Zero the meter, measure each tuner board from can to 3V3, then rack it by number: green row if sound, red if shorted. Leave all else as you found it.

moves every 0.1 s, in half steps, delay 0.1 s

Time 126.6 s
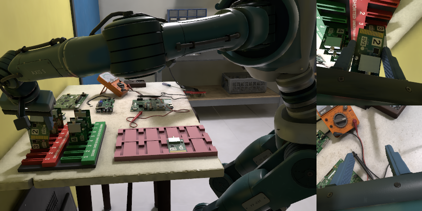C519 R493568567444572541560500580058e588532582 L419572419488580558401490494049e492512356

L484536496526502505500
L492536498516500504500
L497522499508500502500
L500508500
hold
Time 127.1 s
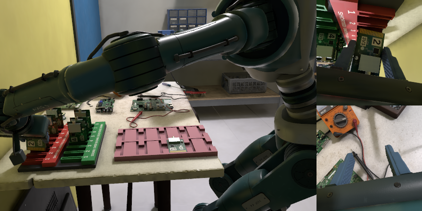C519 R493568567444572541560500580058e588532582 L416580418486566574401488492049e492519357

hold
L500508500497502499500
L501516502
L502516503497502499500
L503510501499502498500
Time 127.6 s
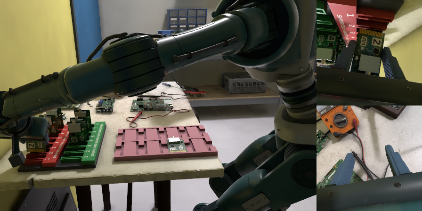C519 R493569567444572541560500580058e588532582 L416581418487567573401488493049e491520358

L499508498500500493500
L495510499501500486500
L495514499501500483500
L496514500501500486500
hold
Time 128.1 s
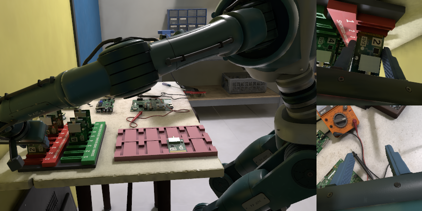C519 R493569567444572541560500580058e588532582 L415584418493568573400496494049e488522363

L500504500
hold
hold
L500502500500500500510
hold
hold
